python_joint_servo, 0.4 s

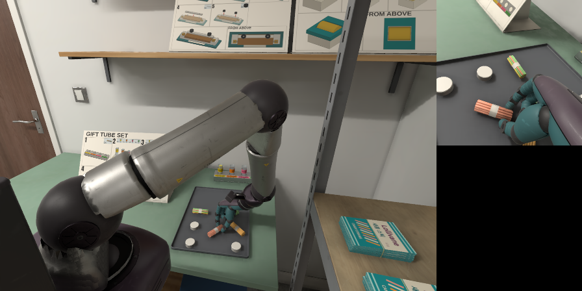R joints 52 67 21 90 23 44 -100, 447 -139 19, -28 20 -94, 67 74 -4, 6, tips 15 34 124, 15 66 125, 7 44 67, -10 41 60, -22 40 54. Torso joints 781. Base. Camera -158 -270 612, 89 21 -40, 23 -97 1
arm.servo_j([0.901, 1.165, 0.370, 1.575, 0.407, 0.764, -1.754])
arm.gripper.move(0.006)
arm.move_thumb(0.015, 0.034, 0.124)
arm.move_index(0.015, 0.066, 0.125)
arm.move_middle(0.007, 0.044, 0.067)
arm.move_ring(-0.010, 0.041, 0.060)
arm.move_little(-0.022, 0.040, 0.054)
torso.move(0.781)
base.move(0.000, 0.000, 0.000)

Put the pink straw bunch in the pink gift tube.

arm.servo_j([0.878, 1.022, 0.433, 1.635, 0.441, 0.605, -1.738])
arm.gripper.move(0.000)
arm.move_thumb(0.015, 0.039, 0.123)
arm.move_index(0.016, 0.062, 0.125)
arm.move_little(-0.021, 0.040, 0.054)
